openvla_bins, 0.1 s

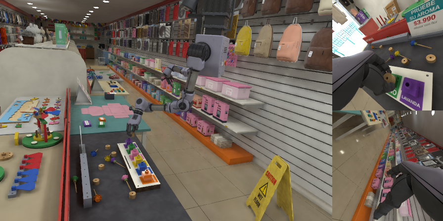R 54 -281 2421, 44 74 52, -26 -45 86, 96, tips 15 -12 123, 26 105 124, 5 106 125, -16 106 122, -40 102 103. L -241 159 1523, -8 96 28, 36 -23 90, 26, tips 15 -25 124, 22 -65 125, 5 -67 125, -12 -43 56, -28 -40 51. Base. Camera 745, 8 -96 -28

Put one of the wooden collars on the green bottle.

128 128 128 128 128 128 255 128 128 128 128 128 128 128 128 128 128 128 128 128 128 128 128 128 128 128 128 128 28 128 129 128 128 127 128 128 128 128 128 128 128 128 128 128 128 128 128
